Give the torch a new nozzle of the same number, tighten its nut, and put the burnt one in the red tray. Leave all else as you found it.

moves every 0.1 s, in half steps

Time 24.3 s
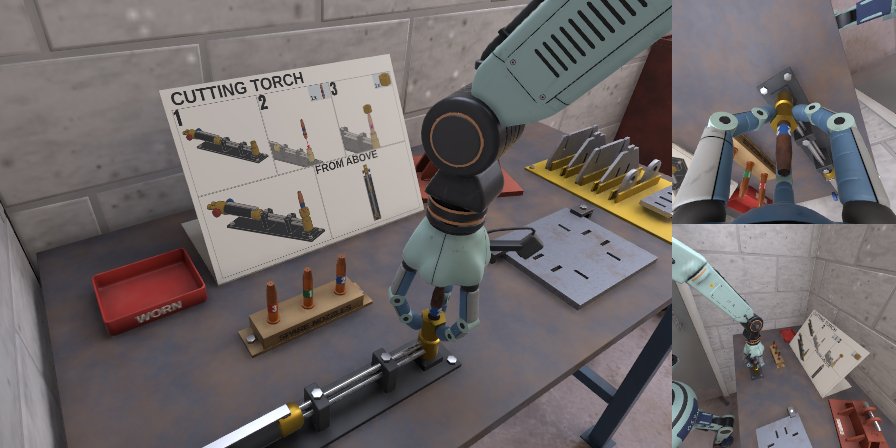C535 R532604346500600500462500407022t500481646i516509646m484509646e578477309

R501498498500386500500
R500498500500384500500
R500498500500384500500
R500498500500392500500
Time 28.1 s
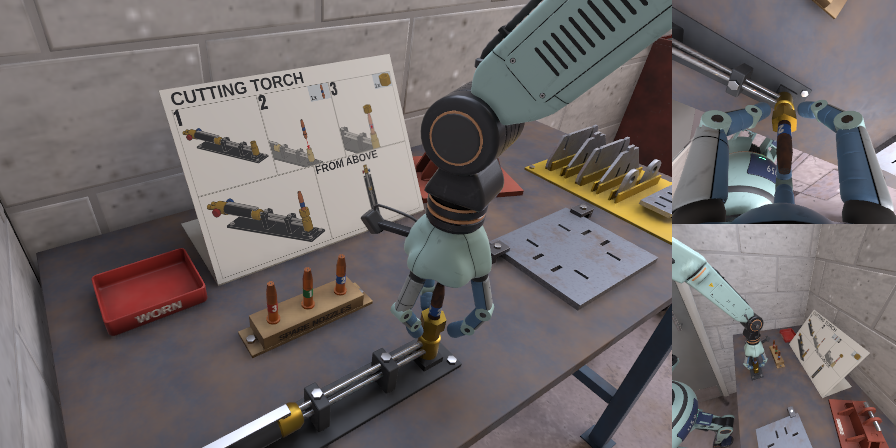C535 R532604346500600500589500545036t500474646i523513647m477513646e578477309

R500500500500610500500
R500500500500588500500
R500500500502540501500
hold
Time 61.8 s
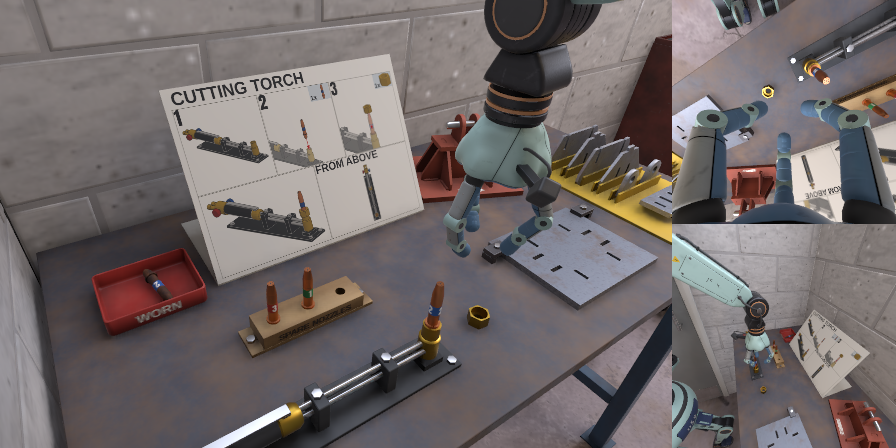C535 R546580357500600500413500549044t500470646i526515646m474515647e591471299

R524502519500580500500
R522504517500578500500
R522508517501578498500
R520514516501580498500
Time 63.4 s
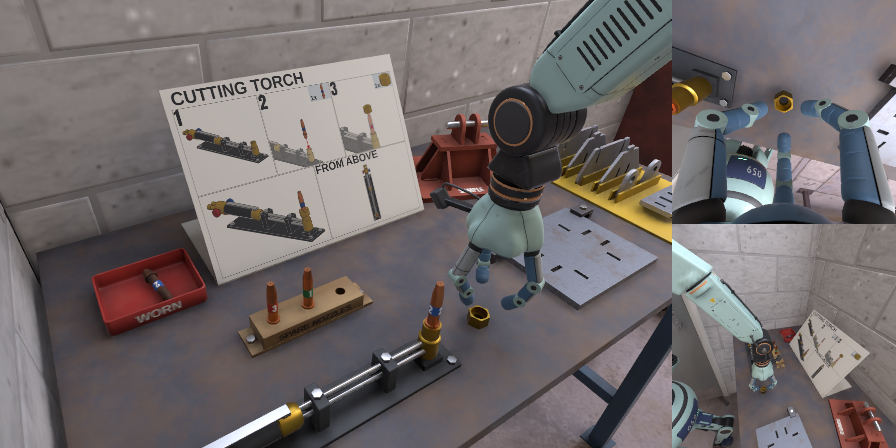C535 R555608364500600499592500540044t500470646i526515646m474515647e583479316

hold
R500500500500500500500
hold
hold
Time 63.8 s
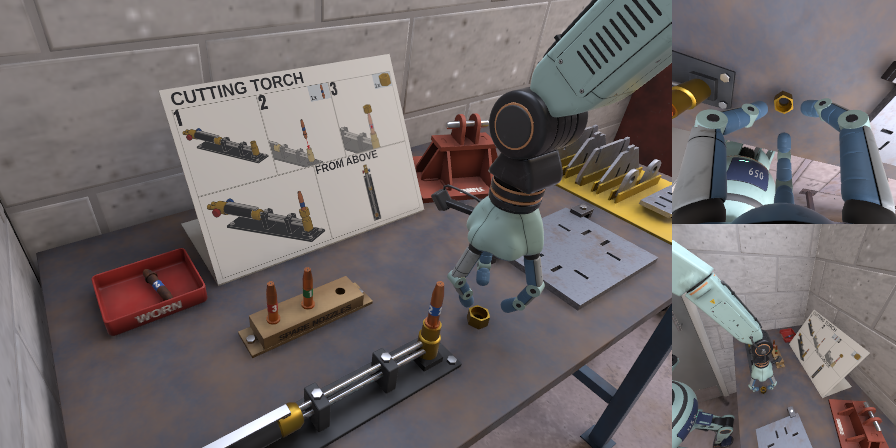C535 R555609364500600500593500537044t500470646i526515646m474515647e583479317

R503502500492496519500
R507504501480492541500
R509502505477494551500
R506502505475498557500
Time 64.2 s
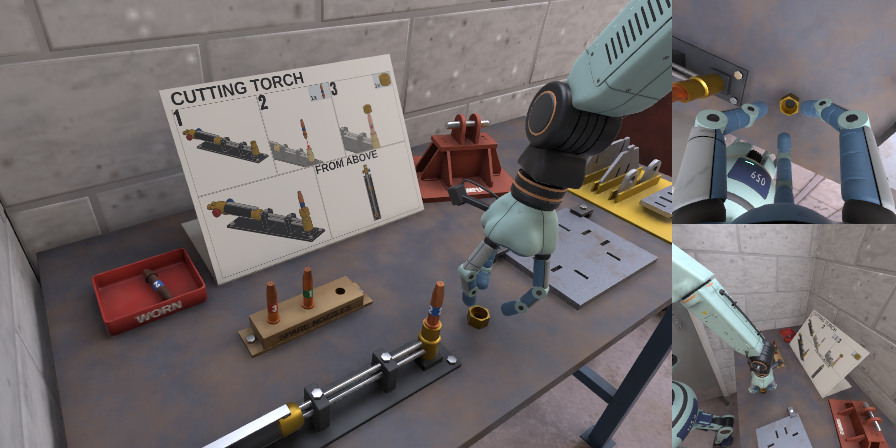C535 R555610363476596488588527539044t500470646i526515646m474515647e587481321

R505504504473500560500
R506506505474500561500
R506508505474500561500
R505510504474500559500
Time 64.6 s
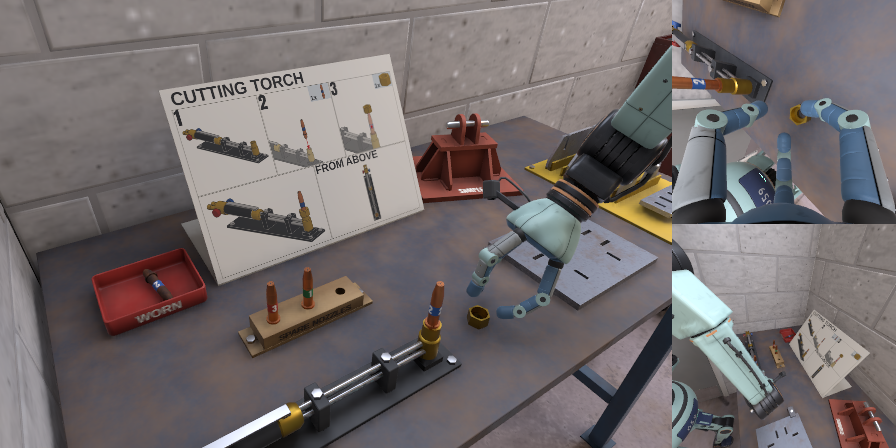C535 R555610364437572471566569530044t500470646i526515646m474515647e595491337

R503514502477500551500
R503520500482500539500
R501528498489500520500
R500532497497500508500
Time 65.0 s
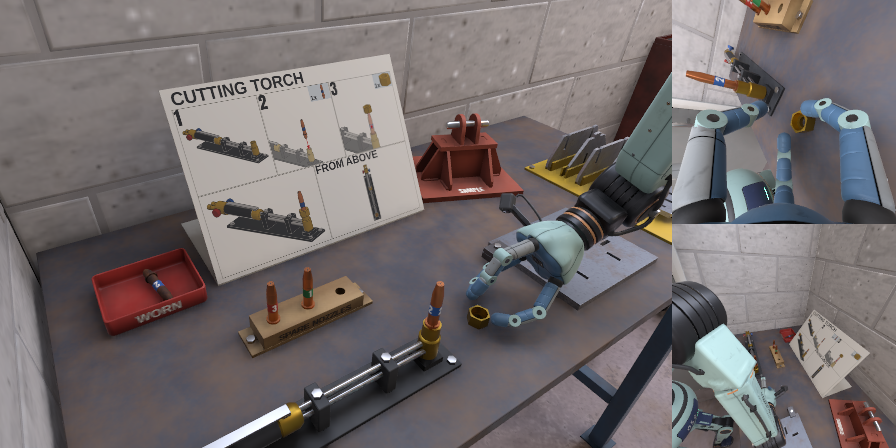C535 R555614364420548464543588520044t500470646i526515646m474515647e600505351

R500526497499500502500
R500516500
R500508500
hold
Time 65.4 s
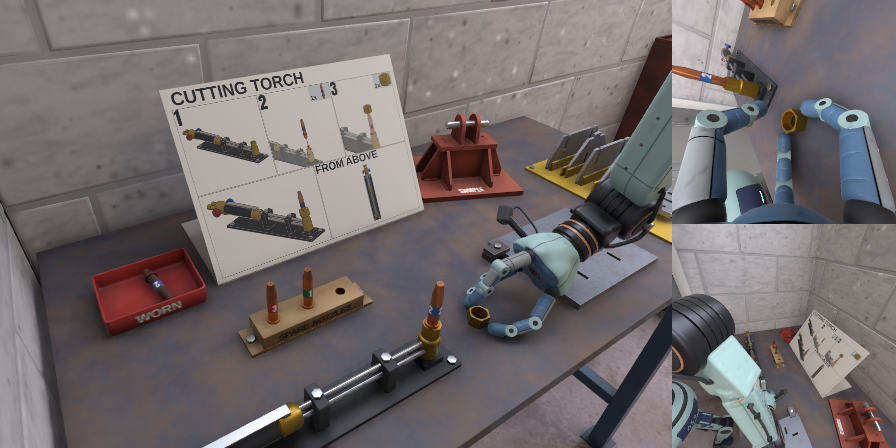C535 R555618364420547463543588519044t500470646i526515646m474515647e601508353

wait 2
Ri496498501m503498501
hold
Rm503498501
Ri496498501m503498501
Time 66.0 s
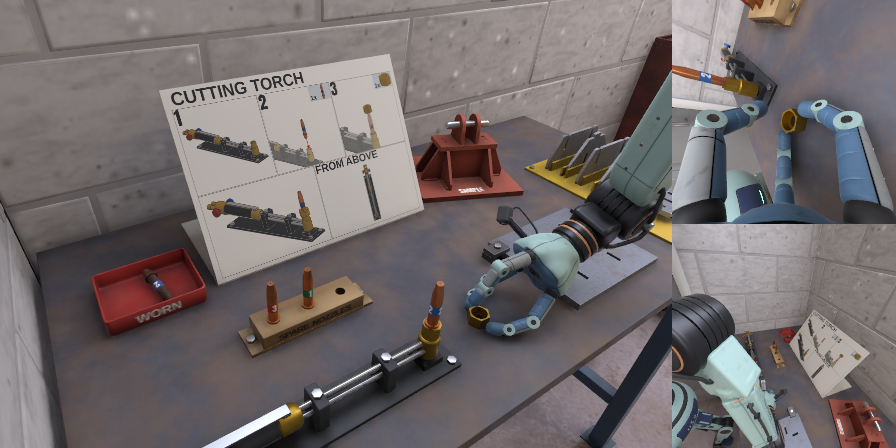C535 R555618364420547464543588519040t500470646i523513647m477514648e601508353

Ri496498501m504498501
hold
Ri496498500m504497500
Ri496498500m505497499
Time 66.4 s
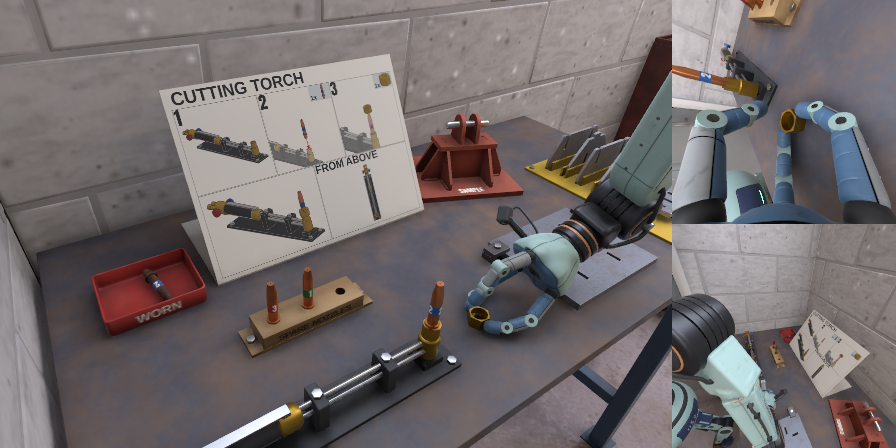C535 R555618364420547464543588519035t500470646i520512649m479511649e601508353

Ri496498501m505497500
Rm505498500
Ri495498499
Ri494498499m505499499
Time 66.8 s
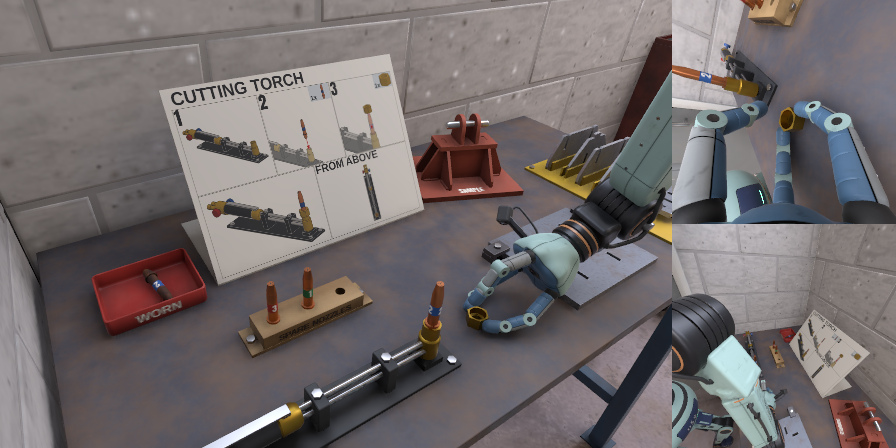C535 R555618364420547464543588519034t500470646i520511650m480510650e601508353

R500500500501500498500
R498492499503500492500
R497484498508500483500
R497484498510500477500
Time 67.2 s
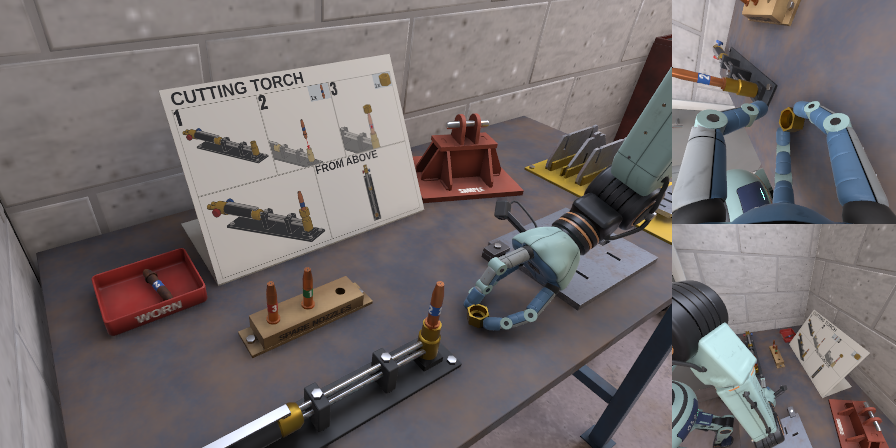C535 R555616364424555466550583523033t500470646i520510651m480510650e599504350

R496488499511500473500
R496492499514500470500
R494496498516500467500
R494498495516500464500
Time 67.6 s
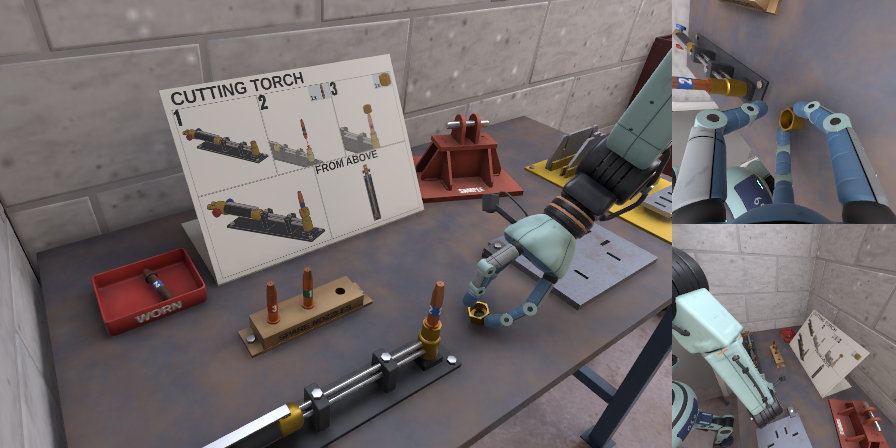C535 R554615364439575473568567531033t500470646i520510651m480510650e594494340

R495498496516500464500
R494500498515500466500
R494500498515498466500
R494500498516498464500
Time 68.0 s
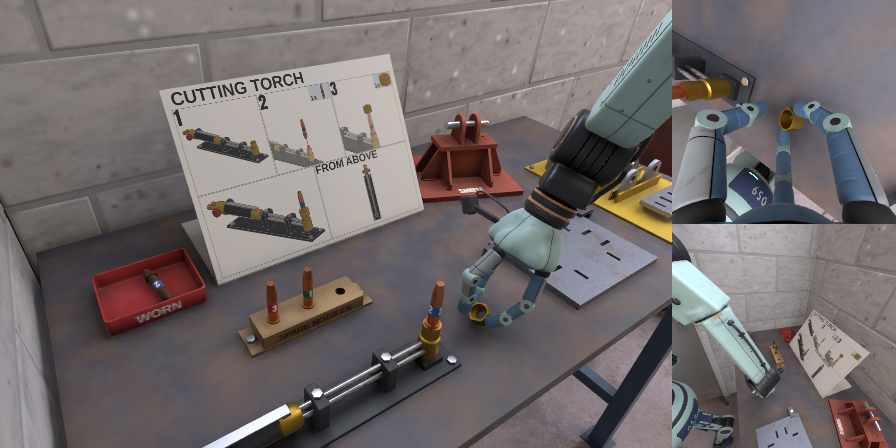C535 R554616363458589481581546537033t500470646i520510651m480510650e589486330

R492500497517500465500
R492500497516500467500
R492500497516500464500
R492500497516500464500
